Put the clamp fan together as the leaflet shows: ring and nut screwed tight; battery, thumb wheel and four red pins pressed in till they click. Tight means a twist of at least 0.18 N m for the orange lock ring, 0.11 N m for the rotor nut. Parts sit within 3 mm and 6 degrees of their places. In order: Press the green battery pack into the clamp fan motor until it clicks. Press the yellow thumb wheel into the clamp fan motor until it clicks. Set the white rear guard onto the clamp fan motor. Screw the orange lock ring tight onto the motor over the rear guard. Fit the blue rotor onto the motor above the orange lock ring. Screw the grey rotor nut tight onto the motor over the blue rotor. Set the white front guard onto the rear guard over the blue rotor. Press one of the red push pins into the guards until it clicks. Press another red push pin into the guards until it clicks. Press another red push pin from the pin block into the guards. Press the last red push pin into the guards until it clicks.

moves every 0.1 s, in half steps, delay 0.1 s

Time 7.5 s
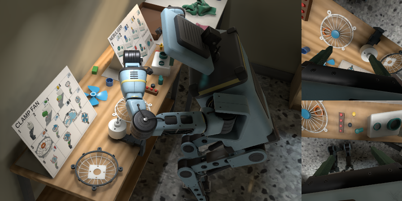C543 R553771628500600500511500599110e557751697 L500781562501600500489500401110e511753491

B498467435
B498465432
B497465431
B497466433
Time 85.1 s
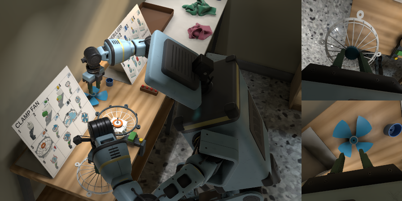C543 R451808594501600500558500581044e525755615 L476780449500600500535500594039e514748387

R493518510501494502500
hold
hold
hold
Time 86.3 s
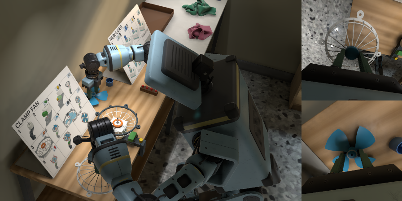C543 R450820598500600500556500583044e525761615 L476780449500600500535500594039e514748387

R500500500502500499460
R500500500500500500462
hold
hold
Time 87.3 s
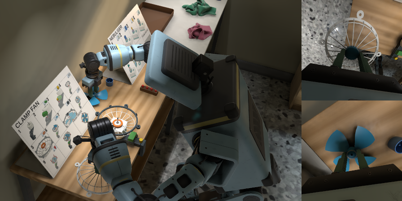C543 R450816597500600500555500584030e525758615 L476780450500600500535500594039e514748387

R513422471499484498500
R519414464500480500500
R523410456500478500500
R530418444499478498500
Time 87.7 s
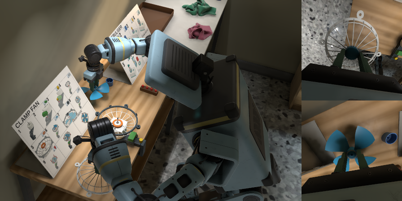C543 R454798590499600500542500591030e526750616 L476780449500600500535500594039e514748386

R534432430499478498500e498462492
R540452420500478500500e498468492
R546468412500478500500
R549482409498478499500
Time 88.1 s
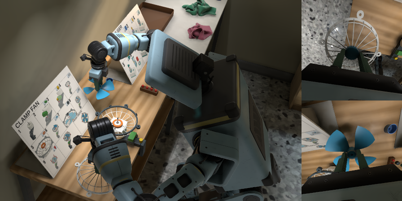C543 R463787573500600501526499597030e525744615 L476780449500600500535500594039e514747386

R549484407498478499500
R549486407500478500500
R549486407500476500500e483486469
R549486407498476499500e483484463
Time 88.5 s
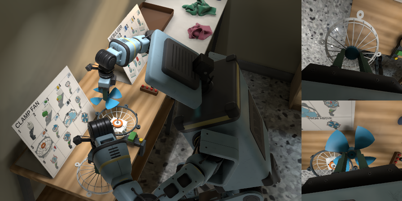C543 R474784553500600501509499600030e523742610 L476780449500600500535500594039e514748386

R547486408498478499500
R546488412500480500500
R544494419500480500500
R532504443500484500500
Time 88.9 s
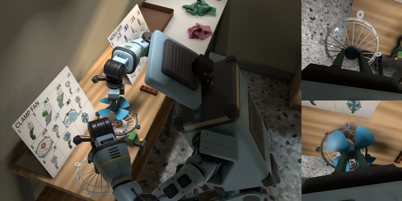C543 R484782534500600501493499600030e518740600 L476779449500600500535500594039e514748387

R518514468498488499500
R507512488
hold
hold
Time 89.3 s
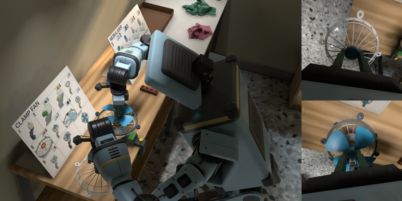C543 R486784530500600500488500599030e517741598 L476780450500600500535500594039e514748387

R500510500
R502520499
R502522499
R500516500
R500518500
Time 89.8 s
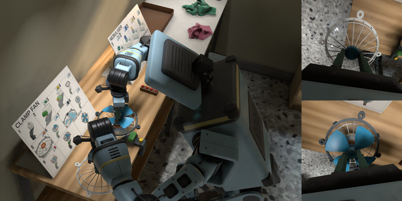C543 R486787529501600500488500599030e517744598 L476780449500600500535500594039e514748387

R500524500501500502500
R500526500e501504504
R500532500
R500540500
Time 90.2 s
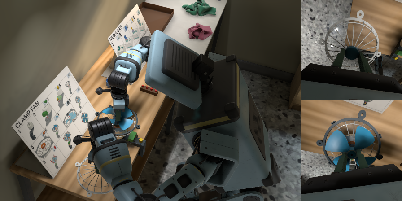C543 R486789529499600500488500599030e517744599 L476779449500600500535500594039e514748386

R500544500
R502546499
hold
hold
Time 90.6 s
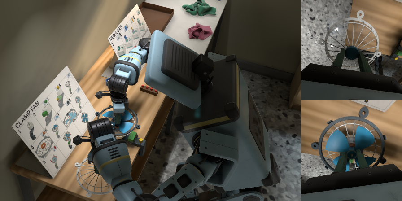C543 R486795530500600500488500599029e517747599 L476780450500600500535500594039e514748386

hold
R500502500499500498512
hold
hold
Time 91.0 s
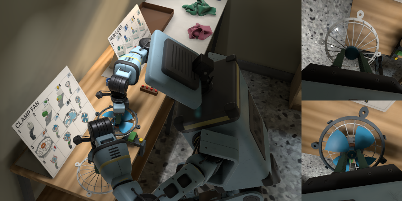C543 R486795530500600500488500599041e517747599 L476780449500600500535500594039e514748386

hold
R500496500500498500500
R500478500500496500500
R504460507500492500500
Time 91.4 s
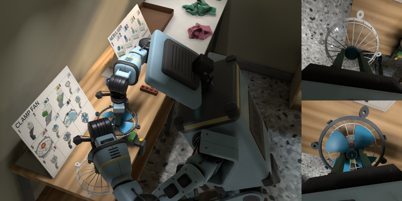C543 R486795530500600500487500599041e517746599 L476780449500600500535500594039e514748386

R517464539500482500500
R533480572500472500500
R543496592500466500500
R544506598502466499500e552510589
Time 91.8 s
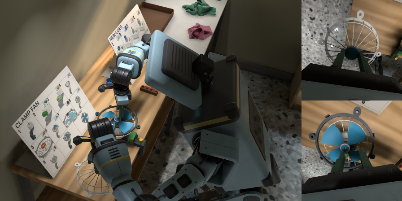C543 R491788540500600500472500596041e523745612 L476780449500600500535500594039e514748386

R545514600502466499500e560512587
R545518600502466499500e568514585
R546522597499466498500e575518581
R546526597499468498500
